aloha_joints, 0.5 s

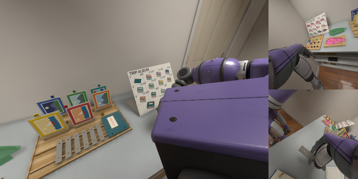R joints 99 140 -94 112 141 -72 -104, 136 -472 104, 4 3 -100, 52 85 5, 18, tips 15 29 124, 21 63 125, 4 62 125, -12 60 122. L joints 98 119 -23 125 116 -84 20, 290 380 362, 0 0 -100, -100 0 0, 96, tips 15 12 123, 21 -106 124, 4 -106 125, -13 -107 122. Torso joints 380. Base. Head -65 30. Camera 139 -82 464, 36 -79 -50, -91 -42 0
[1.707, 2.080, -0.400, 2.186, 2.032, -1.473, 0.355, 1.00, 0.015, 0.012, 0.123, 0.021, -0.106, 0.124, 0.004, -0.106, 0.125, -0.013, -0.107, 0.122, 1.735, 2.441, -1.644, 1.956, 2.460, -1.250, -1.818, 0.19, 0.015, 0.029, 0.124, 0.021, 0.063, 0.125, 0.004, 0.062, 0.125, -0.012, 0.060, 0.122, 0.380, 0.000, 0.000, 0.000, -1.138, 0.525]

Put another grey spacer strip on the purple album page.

[1.708, 2.082, -0.402, 2.186, 2.032, -1.473, 0.354, 1.00, 0.015, 0.012, 0.123, 0.021, -0.106, 0.124, 0.004, -0.106, 0.125, -0.013, -0.107, 0.122, 1.799, 2.423, -1.782, 1.738, 2.429, -1.361, -2.008, 0.04, 0.016, 0.037, 0.122, 0.020, 0.059, 0.124, 0.004, 0.060, 0.124, -0.012, 0.059, 0.122, 0.380, 0.000, 0.000, 0.000, -1.138, 0.525]
